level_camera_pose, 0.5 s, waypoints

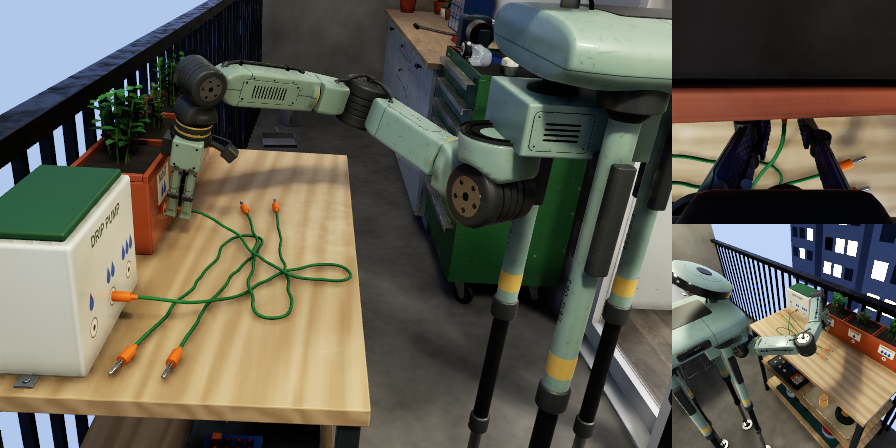R -260 475 1104, -19 97 13, -1 -13 99, 32. Base. Camera 539, 3 41 91, 100 -7 0
R435619526481597513499487599032 B500500500

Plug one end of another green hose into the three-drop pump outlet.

R445607529469594511523496597032
